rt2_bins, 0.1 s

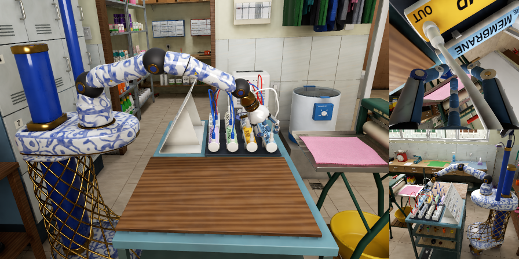R 810 -2 909, 54 24 -81, 64 51 58, 26, tips 0 -21 147, 18 10 146, -19 11 147. Base. Camera 592 -1059 1345, -9 92 -37, 100 8 -4

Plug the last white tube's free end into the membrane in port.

0 126 125 130 128 128 128 208 128 128 128 128 128 128 128 128 128 128 128 128
